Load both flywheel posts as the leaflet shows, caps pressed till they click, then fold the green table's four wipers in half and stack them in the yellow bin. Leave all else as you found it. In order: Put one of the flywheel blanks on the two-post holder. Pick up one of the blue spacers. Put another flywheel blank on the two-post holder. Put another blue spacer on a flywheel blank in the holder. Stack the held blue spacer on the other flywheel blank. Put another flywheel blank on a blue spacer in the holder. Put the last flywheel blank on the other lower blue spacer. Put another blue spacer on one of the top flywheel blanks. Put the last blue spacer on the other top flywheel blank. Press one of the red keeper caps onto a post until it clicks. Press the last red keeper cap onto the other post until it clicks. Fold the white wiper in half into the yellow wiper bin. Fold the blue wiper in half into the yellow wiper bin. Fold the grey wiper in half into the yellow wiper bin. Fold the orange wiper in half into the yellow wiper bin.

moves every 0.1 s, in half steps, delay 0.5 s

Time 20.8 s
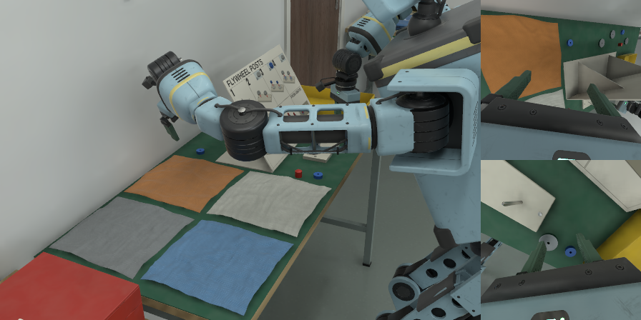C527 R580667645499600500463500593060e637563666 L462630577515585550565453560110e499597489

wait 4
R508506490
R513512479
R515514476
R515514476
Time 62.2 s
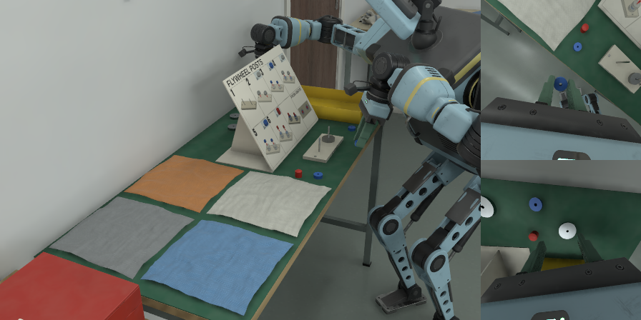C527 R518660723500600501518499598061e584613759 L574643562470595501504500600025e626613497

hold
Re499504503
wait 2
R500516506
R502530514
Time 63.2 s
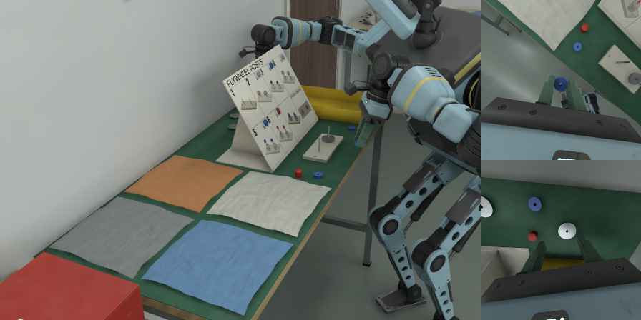C527 R518660723500600501518499598061e584614760 L574643562470595501504500600025e626613497

R500522500
R500522500
R500514500
hold
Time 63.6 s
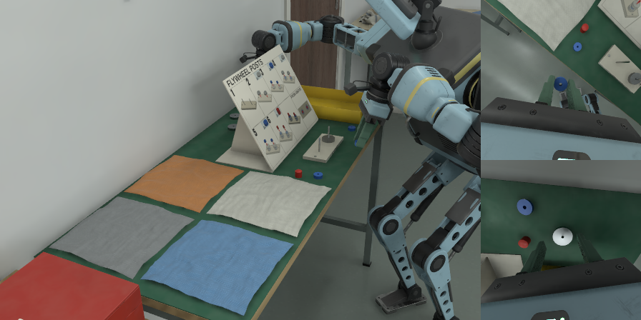C527 R519667726500600501518499598061e587612760 L574643562470595501504500600025e626613497

hold
hold
hold
R497496499
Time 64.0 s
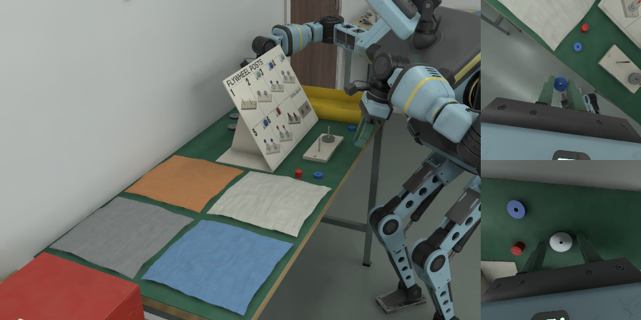C527 R519673727500600501519499598061e587612761 L574643562470595501504500600025e626613497

hold
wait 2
R500500500500500500495
hold
R500498500500500500495
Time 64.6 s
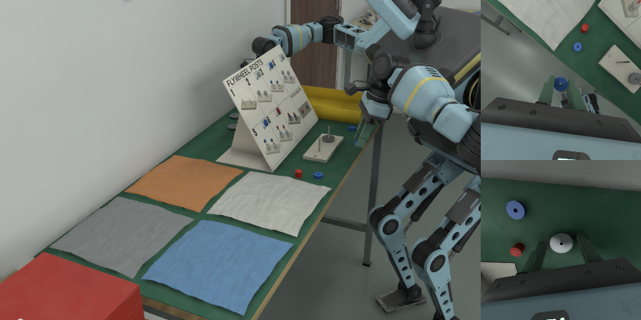C527 R519673727500600501519499598061e587612760 L574643562470595501504500600025e626613497

R500498500500500500495
R500500500500500500495
R500500500500500500495
R500500500500500500495
R500500500500500500495
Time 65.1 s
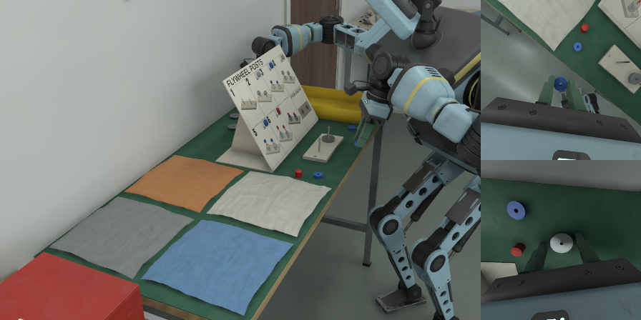C527 R519673727500600501519499598056e587613760 L574643562470595501504500600025e626613497

R500500500500500500495
hold
R500500500500500500495
hold
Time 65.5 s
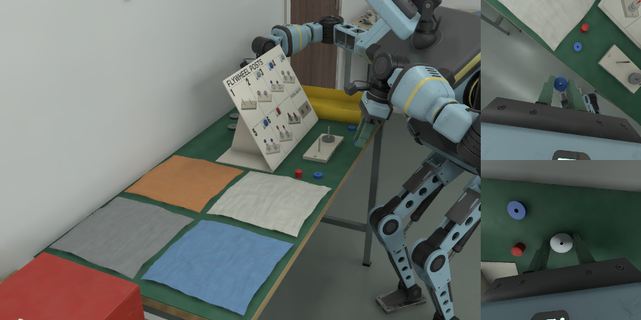C527 R519672727500600501519499598046e587613760 L574643562470595501504500600025e626613497

R500500500500500500504
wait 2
R502490499
R504478500
R505462502497500499500
R510452502497498499500
R519450503498492501500
R529452501500486500500
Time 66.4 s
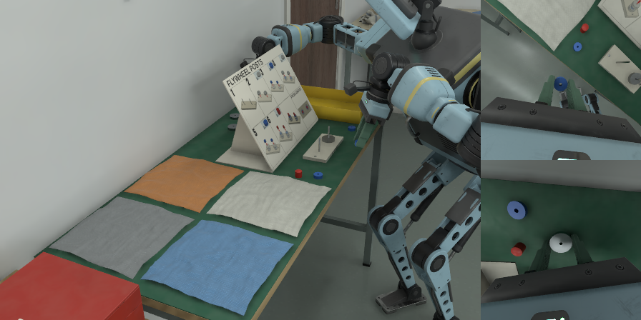C527 R519672727500600501519499598041e587613760 L574643562470595501504500600025e626613497

R538452502500482500500
R541456500499478498500
R535464501499482498500e527492508
R524474501500486500500e519496505
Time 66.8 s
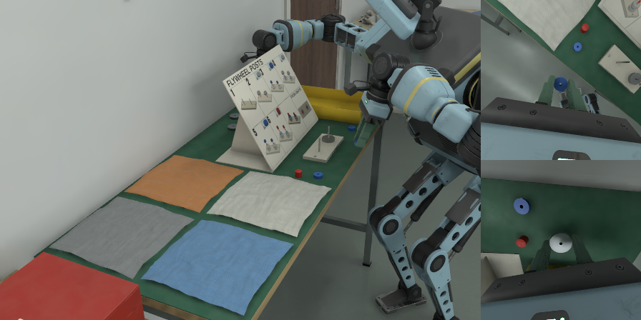C527 R520665727500600500518500598041e588611761 L574643562470595501504500600025e626613497

R512486502
hold
hold
hold
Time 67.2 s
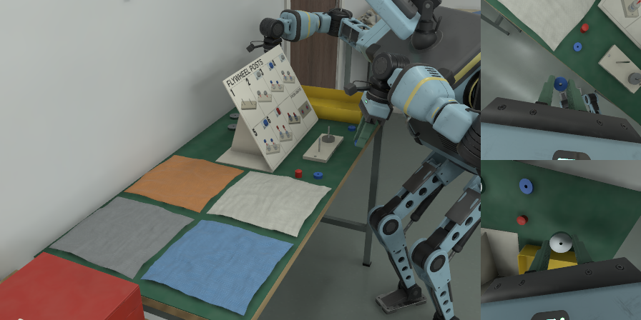C527 R528655727500600500505500600041e595606763 L574643562470595501504500600025e626613497

hold
B500503497
B501507491
B502512484
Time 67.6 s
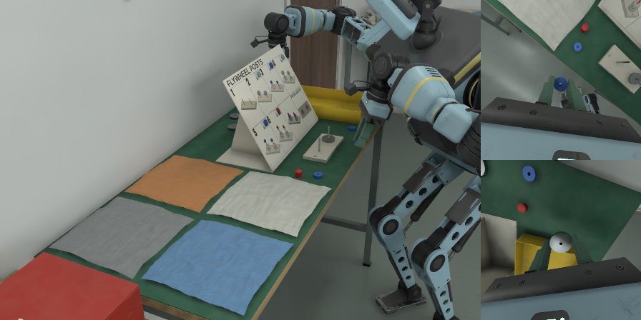C527 R531651727500600500499500600041e597605763 L574643562470595501504500600025e626613497

B503517478
B503521472
B504524467
B504528462
B505531458
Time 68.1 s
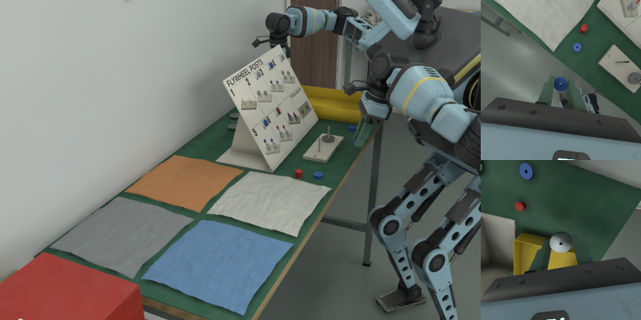C527 R533651728500600500501500600041e599605763 L573643562470595502506500600025e625613496

B506533455
B506535453
B506536452
B506536452
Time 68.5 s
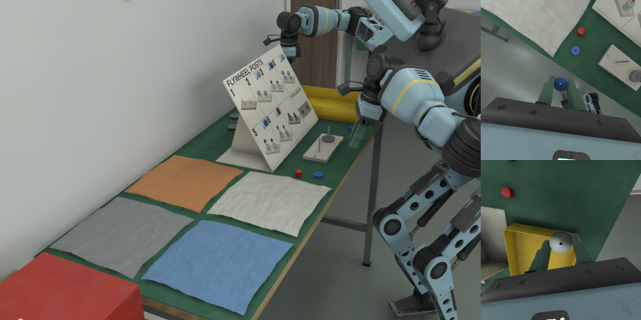C527 R544651730500600500510500600041e612605759 L569643561471595504515500599025e616613491

B506536452
B506535453
B506533456
B505530459
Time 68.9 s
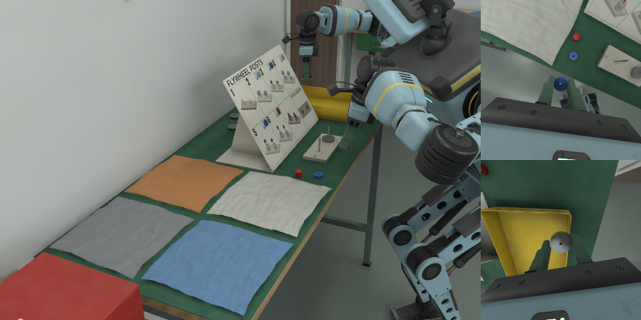C527 R562651731500600500524500597041e633605751 L563643560472596508529500596025e600613485

B504528462
B504525467
B503521472
B502516478
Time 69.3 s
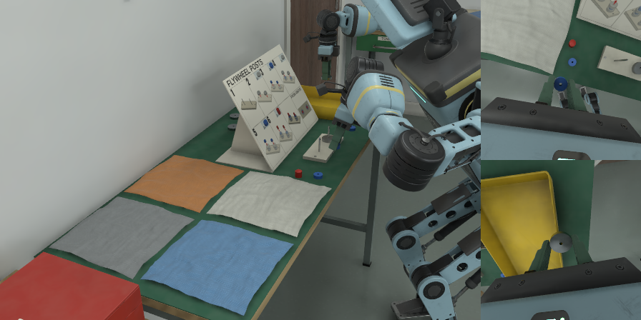C527 R581651729500600500538500593041e654605738 L557643560473595513542500591025e582613480

B502511484
B501507490
hold
hold
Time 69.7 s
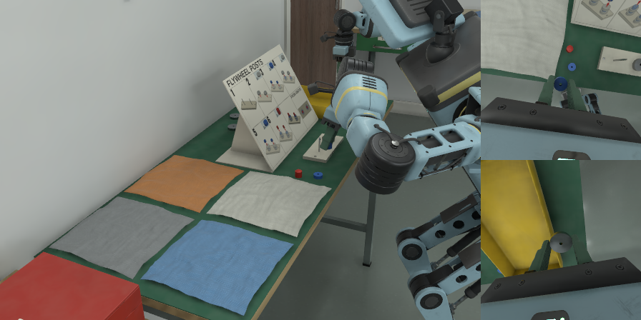C527 R593651726500600500547500588041e669605726 L552643560475595515551500586025e567613478

hold
R500500500
hold
hold
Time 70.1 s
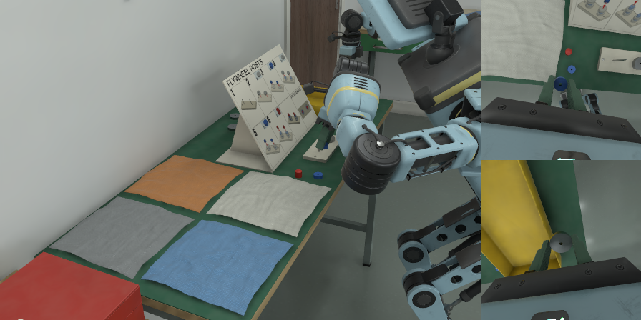C527 R600651724500600500552500586041e675605720 L550643561475595517556500583025e560613478

hold
E503501
E522503
E552505
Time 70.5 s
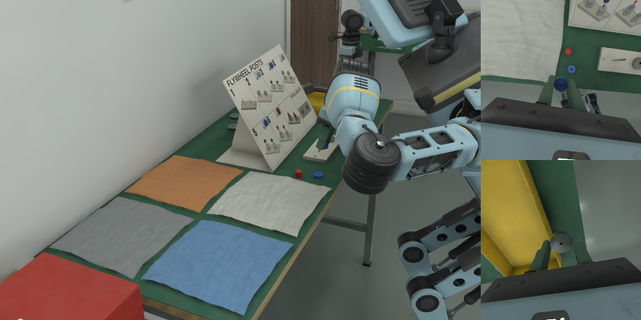C527 R600651724500600500551500586041e675605720 L550643561475595517556500583025e560613478

E581508
E595510
E588509
E561506
hold
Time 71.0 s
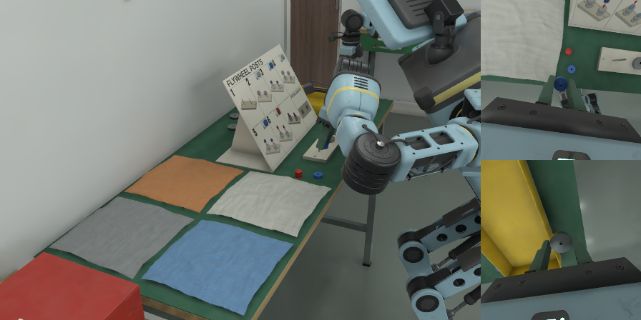C527 R600651724500600500551500586041e675605720 L550643561475595517556500583025e560613478

hold
hold
hold
hold
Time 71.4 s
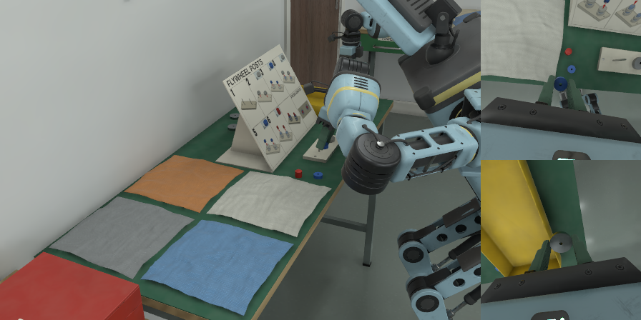C527 R600651724500600500551500586041e675605720 L550643561475595517556500583025e560613478

hold
R494500483500498500500
R486500462500496500500
R479498441500496500500
R475498425500494500500
R473500420500492500500
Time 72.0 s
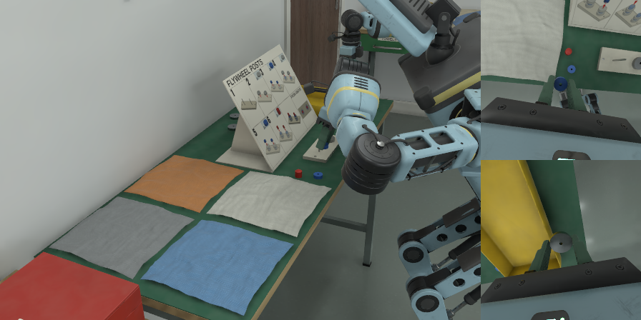C527 R600651724500600500551500586041e675605720 L550643561475595517556500583025e560613478

R472500418500492500500
R472498418500494500500
R473498420500494500500
R471498421500492500500
